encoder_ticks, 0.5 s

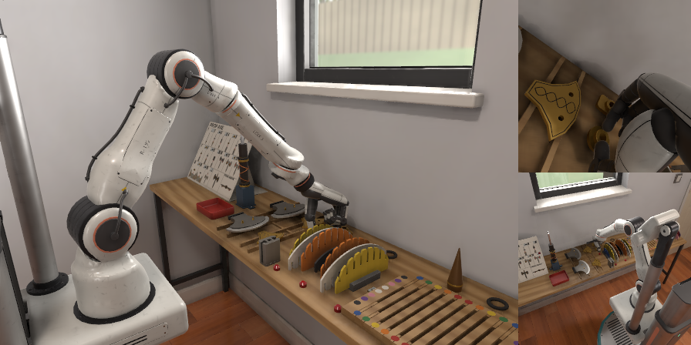R joints -6 28 107 -63 21 58, 708 18 11, -2 -13 -99, 99 -17 0, 7, tips 25 45 155, 26 85 157, 9 62 96, -14 59 85, -31 58 77. Torso joints 369. Base. Camera -50 -785 555, 51 81 -29, 84 -55 -4
1982,2365,3263,1335,2289,2713,7,25,45,155,26,85,157,9,62,96,-14,59,85,-31,58,77,369,0,0,2048

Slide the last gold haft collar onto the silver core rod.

1981,2334,3255,1416,2316,2614,0,25,48,154,25,82,156,9,63,93,-14,60,83,-30,58,75,369,0,0,2048
